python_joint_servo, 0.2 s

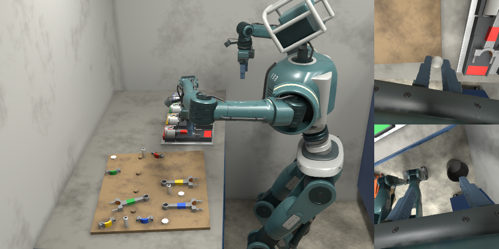R joints 106 92 -87 130 102 -105 40, 292 -370 183, 0 -1 -100, 0 -100 1, 80. L joints 102 31 -102 103 99 -82 70, 436 97 110, -1 0 -100, -1 -100 0, 20. Torso joints 390. Base. Camera 16 1644 1025, 24 -84 -48, -97 -25 -4
right.servo_j([1.857, 1.604, -1.515, 2.275, 1.784, -1.838, 0.702])
right.gripper.move(0.080)
left.servo_j([1.773, 0.544, -1.775, 1.806, 1.727, -1.436, 1.223])
left.gripper.move(0.020)
torso.move(0.390)
base.move(0.000, 0.000, 0.000)

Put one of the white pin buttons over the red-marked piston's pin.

left.servo_j([1.743, 0.361, -1.752, 1.530, 1.748, -1.461, 1.222])
left.gripper.move(0.000)
